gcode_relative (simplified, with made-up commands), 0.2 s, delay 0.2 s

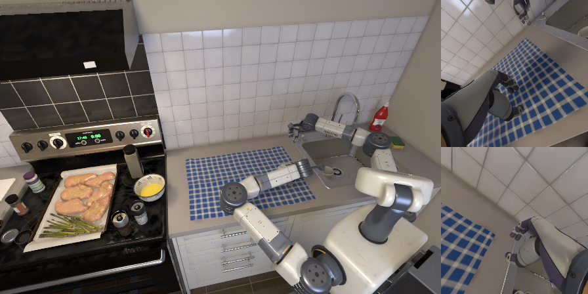R 726 -372 1013, 5 -2 -100, 93 -35 5, 36, tips 15 21 125, 24 72 126, 7 73 125, -10 40 66, -21 39 59. L 471 -82 1026, 5 -2 -100, -93 35 -6, 36, tips 15 -21 124, 24 -72 125, 7 -72 125, -10 -40 66, -22 -39 59. Base. Camera -58 597 1878, 68 -39 -62, -51 -86 -2

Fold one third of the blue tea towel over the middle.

T1 G91 G1 X11.2 Y10.4 Z-5.3 A0.2 B0.4 C0.5 S36.4
T2 G91 G1 X-20.8 Y-36.1 Z-8.0 A0.2 B0.9 C0.0 S36.2
